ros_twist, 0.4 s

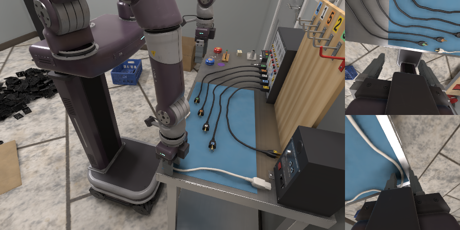R 398 -293 20, -1 0 -100, -22 -98 0, 36. L 372 181 180, 0 0 -100, 0 -100 0, 94. Base. Camera 510 -634 531, -24 72 -65, 95 32 0

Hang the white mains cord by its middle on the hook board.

right_twist: {linear: {x: 0.001, y: 0.000, z: -0.016}, angular: {x: 0.00, y: 0.00, z: 0.00}}
right_gripper: {position: 0.036}
left_twist: {linear: {x: 0.000, y: 0.000, z: 0.000}, angular: {x: 0.00, y: 0.00, z: 0.00}}
left_gripper: {position: 0.094}
cmd_vel: {linear: {x: 0.000, y: 0.000}, angular: {z: 0.000}}
